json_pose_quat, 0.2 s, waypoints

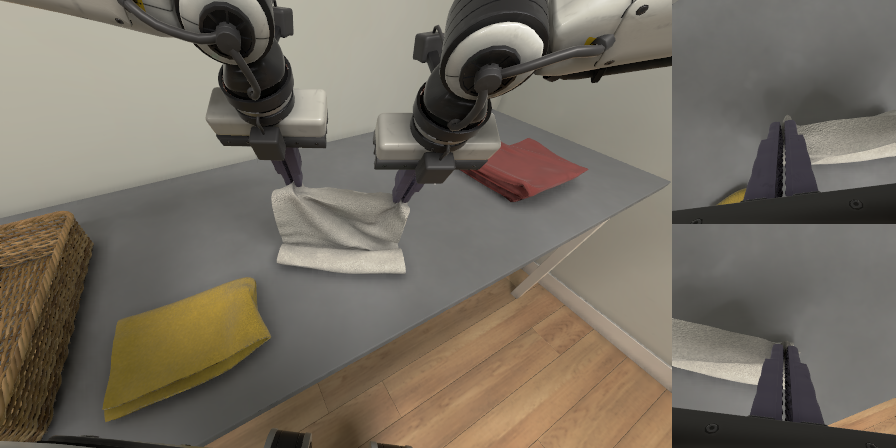R 488 -73 972, 44 3 -90, 9 -100 1, 4. L 491 115 991, 44 3 -90, 6 -100 0, 4. Base. Head 6 46. Camera 150 8 1234, 69 7 -72, 10 -100 0
{"right": {"position": [0.488, -0.073, 0.972], "rotation": [0.005, -0.973, -0.043, -0.227], "gripper": 0.004}, "left": {"position": [0.491, 0.115, 0.991], "rotation": [0.008, -0.973, -0.027, -0.227], "gripper": 0.004}, "base": [0.000, 0.000, 0.000], "head": [0.099, 0.799]}

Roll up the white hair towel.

{"right": {"position": [0.484, -0.076, 0.975], "rotation": [0.005, -0.975, -0.043, -0.219], "gripper": 0.006}, "left": {"position": [0.484, 0.112, 0.988], "rotation": [0.012, -0.975, -0.026, -0.219], "gripper": 0.006}}
